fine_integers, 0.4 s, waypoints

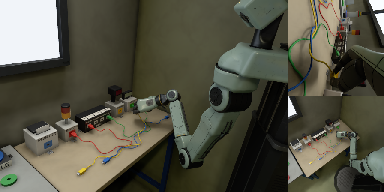R 481 -378 70, 54 -53 -66, 74 66 8, 4, tips 18 39 149, 22 70 150, 8 54 76, -13 51 67. Base. Camera 283 722 666, 14 -91 -40, -98 -19 10
48137,-37773,6974,9806,20940,-3476,395,1836,3873,14863,2209,6970,15027,809,5384,7561,-1344,5144,6713,0,0,0

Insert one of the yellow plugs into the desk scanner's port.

53338,-37616,6438,6458,21966,-1807,0,2087,5642,14355,2412,5359,14424,805,5388,7556,-1341,5148,6705,9,0,3
